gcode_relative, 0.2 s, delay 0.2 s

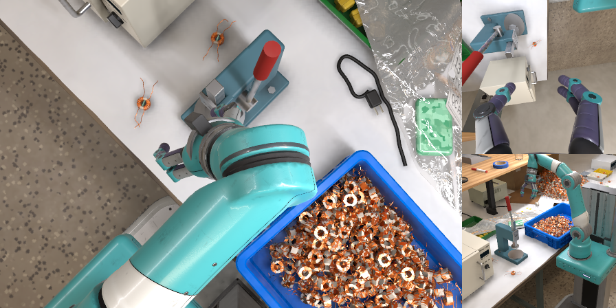R 157 -306 1213, 42 7 -91, 4 99 10, 63, tips 0 -43 122, 10 35 123, -10 35 123. Camera 62 -285 1865, 7 -6 -100, -71 -71 -1

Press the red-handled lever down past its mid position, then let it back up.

G91 G1 X-14.3 Y-29.0 Z-11.8 A0.6 B-7.8 C-0.6 S49.8
M100 (thumb) 0.0 -2.9 0.1
M100 (index) 0.0 -2.1 0.1
M100 (middle) 0.0 -2.1 0.1
